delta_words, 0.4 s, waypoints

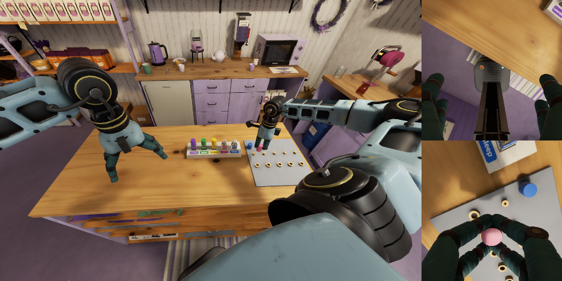R 241 515 449, 0 100 0, 35 0 94, 0, tips 19 -5 131, 19 6 131, -19 5 131, -19 -6 130. L -200 324 225, 0 100 0, 84 0 54, 112, tips 19 66 131, 19 -66 131, -19 -66 131, -19 66 131. Head -33 47. Camera 637, 0 73 69, 100 0 0

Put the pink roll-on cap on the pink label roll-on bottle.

R left 133 up 22 away 52 ccw 23t500511495i500483491m500484492r500515493 L right 0 tipaway 0
